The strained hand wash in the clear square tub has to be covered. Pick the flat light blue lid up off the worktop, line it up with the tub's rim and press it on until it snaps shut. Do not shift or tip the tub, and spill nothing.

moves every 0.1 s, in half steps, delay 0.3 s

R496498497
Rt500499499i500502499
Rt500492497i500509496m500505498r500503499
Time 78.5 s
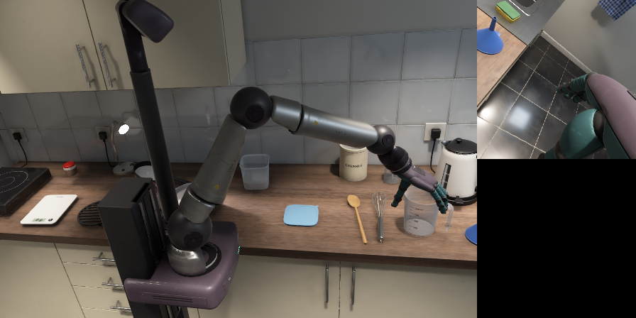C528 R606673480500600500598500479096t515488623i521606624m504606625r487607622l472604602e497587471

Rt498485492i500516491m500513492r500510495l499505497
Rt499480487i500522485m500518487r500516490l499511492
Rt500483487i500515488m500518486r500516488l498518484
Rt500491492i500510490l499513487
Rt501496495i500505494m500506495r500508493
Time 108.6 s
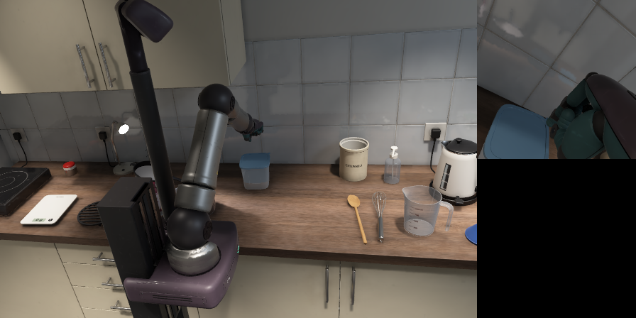C528 R493684631500594534528467590000t521544580i518547624m506544575r490540567l478539560e474597514

Rt499498518i498518504m500501511r500499504l500500501
Rt497481538i498536504m499509531r500501525l501497514
Rt495458541i501548501m498538547r498527550l499510539
Rt495448524i502541496m498559537r498554549l494543546
Rt497463506i504525496m499552518r498563527l494566527
Rt499482498i504514496l496550506
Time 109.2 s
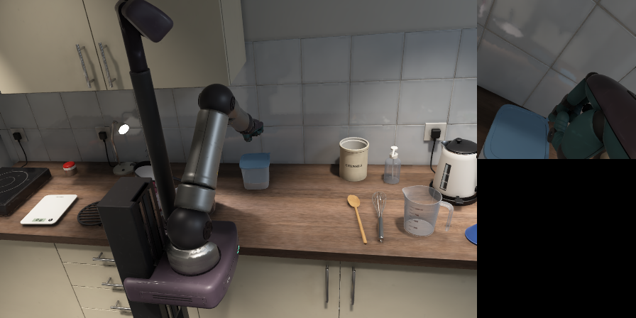C528 R493684631500594534527467590008t519536609i516570629m505547597r490538583l478536568e474597514

Rt500493498m500510499r500517498l499527493
Rt500496499r500506499l500509495
hold
Ri500504499
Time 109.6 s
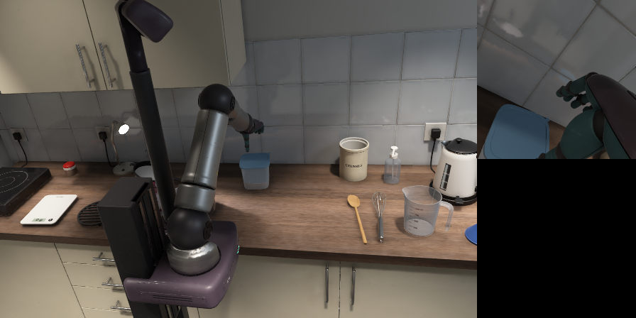C528 R493684631500594534527467590096t515491624i520602625m504604626r487603622l472598606e474597514

hold
hold
hold
hold
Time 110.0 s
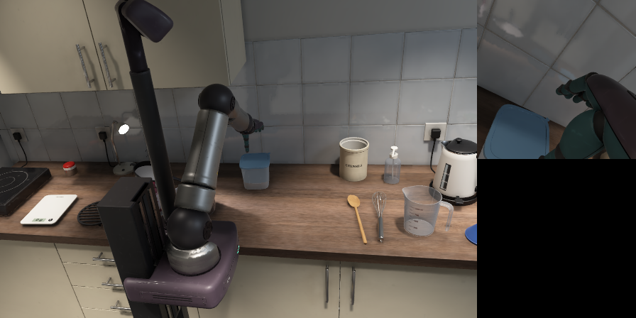C528 R493684631500594534527467590096t515487623i521605625m504607625r487607622l473601604e474597514

hold
hold
hold
hold
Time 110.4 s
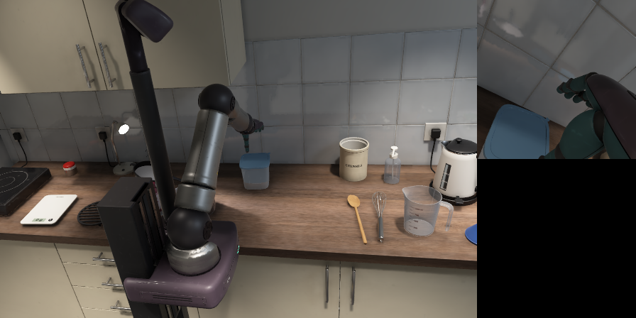C528 R493684631500594534527467590096t515487623i521606624m504607625r487607622l473601604e474597514

hold
hold
hold
hold
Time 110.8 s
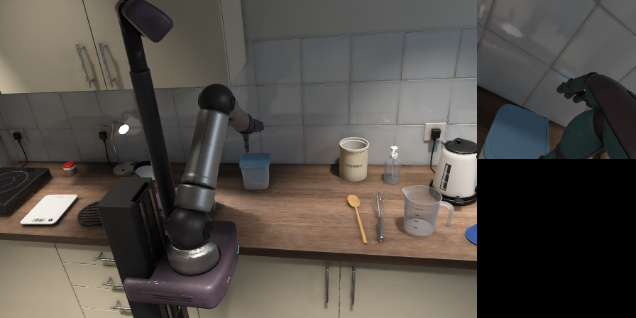C528 R493684631500594534527467590096t515487623i521606624m504607625r487607622l473601604e474597514

done
